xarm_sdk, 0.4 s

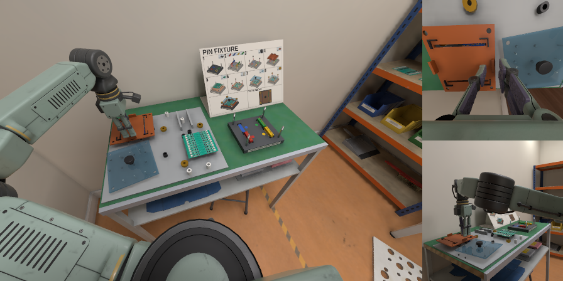R 717 210 85, 0 -1 -100, -100 -9 0, 25. Base. Camera 233 -15 503, 66 -13 -74, -19 -98 0
arm.set_servo_cartesian([717.0, 210.3, 84.6, -179.9, -0.4, -85.0])
arm.set_gripper_position(179)
base.move(0.0, 0.0, 0.0)

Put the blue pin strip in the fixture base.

arm.set_servo_cartesian([716.4, 214.2, 80.7, -179.9, 0.1, -83.1])
